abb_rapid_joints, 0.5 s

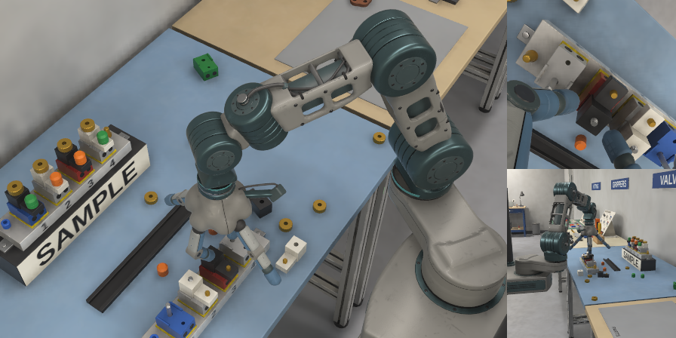R joints 34 -87 17 100 1 63 -30, 427 214 122, 0 0 -100, 11 99 0, 38, tips 0 -29 158, 123 0 139, 0 29 158, -123 0 139. Torso joints 577. Base. Camera -19 742 1149, 37 -52 -77, -82 -57 0
MoveAbsJ [33.9,-87.4,16.5,100.1,0.6,63.3,-30.5], vmax, fine, tool0;
g_MoveTo 38.5;
Set_thumb [0.0,-28.9,157.7];
Set_index [123.2,0.0,138.9];
Set_middle [0.0,28.6,157.5];
Set_ring [-123.4,0.0,138.7];
Set_torso [576.5];
Set_base [0.0,0.0,0.0];

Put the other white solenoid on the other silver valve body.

MoveAbsJ [43.5,-95.7,6.8,118.2,0.0,54.9,20.4], vmax, fine, tool0;
g_MoveTo 40.4;
Set_thumb [0.0,-29.8,157.7];
Set_index [123.8,0.0,138.0];
Set_middle [0.0,29.7,157.5];
Set_ring [-124.4,0.0,137.7];
Set_base [0.1,0.0,0.0];
